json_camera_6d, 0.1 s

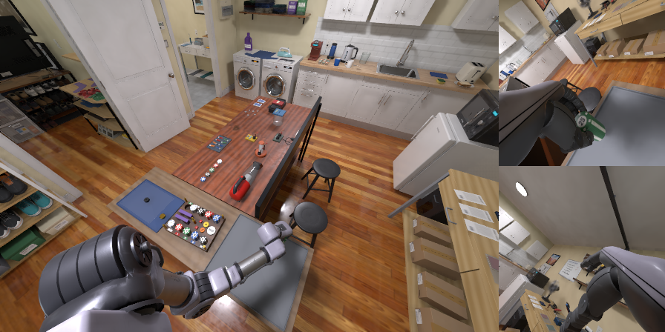R 263 539 282, 76 -2 65, 41 -77 -50, 96, tips 15 -12 123, 26 105 124, 5 106 125, -16 106 122, -40 102 103. L 172 373 856, 0 66 75, -84 41 -36, 32, tips 15 -23 124, 23 -70 125, 5 -69 126, -11 -40 60, -27 -38 54. Base. Head 59 48. Camera 998, 0 -67 -75
{"right": {"position": [0.263, 0.539, 0.282], "rotation": [-0.510, -0.641, 0.573, 0.407, -0.767, -0.496], "gripper": 0.096, "thumb": [0.015, -0.012, 0.123], "index": [0.026, 0.105, 0.124], "middle": [0.005, 0.106, 0.125], "ring": [-0.016, 0.106, 0.122], "little": [-0.040, 0.102, 0.103]}, "left": {"position": [0.172, 0.373, 0.856], "rotation": [0.546, 0.625, -0.559, -0.838, 0.410, -0.360], "gripper": 0.032, "thumb": [0.015, -0.023, 0.124], "index": [0.023, -0.070, 0.125], "middle": [0.005, -0.069, 0.126], "ring": [-0.011, -0.040, 0.060], "little": [-0.027, -0.038, 0.054]}, "base": [0.000, 0.000, 0.000], "head": [1.034, 0.841]}

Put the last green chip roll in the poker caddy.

{"right": {"position": [0.263, 0.539, 0.282], "rotation": [-0.510, -0.642, 0.573, 0.407, -0.767, -0.496], "gripper": 0.096, "thumb": [0.015, -0.012, 0.123], "index": [0.026, 0.105, 0.124], "middle": [0.005, 0.106, 0.125], "ring": [-0.016, 0.106, 0.122], "little": [-0.040, 0.102, 0.103]}, "left": {"position": [0.132, 0.339, 0.843], "rotation": [0.697, 0.534, -0.478, -0.717, 0.523, -0.461], "gripper": 0.017, "thumb": [0.016, -0.040, 0.120], "index": [0.022, -0.063, 0.124], "middle": [0.005, -0.060, 0.122], "ring": [-0.011, -0.041, 0.058], "little": [-0.027, -0.039, 0.053]}, "base": [0.000, 0.000, 0.000], "head": [1.031, 0.841]}
